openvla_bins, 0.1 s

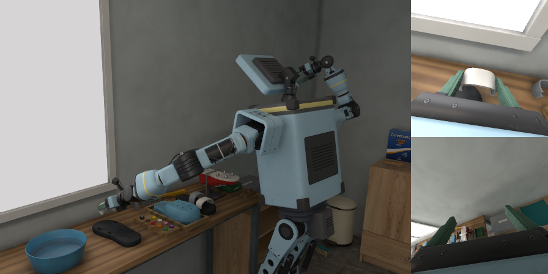R 540 -353 2086, -77 38 51, 62 23 75, 110. L -442 312 1560, -71 36 61, 63 -6 77, 70. Base. Camera 1544, 1 -98 -22

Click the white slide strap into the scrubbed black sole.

128 128 128 128 128 128 255 128 130 123 134 127 127 158 128 128 128
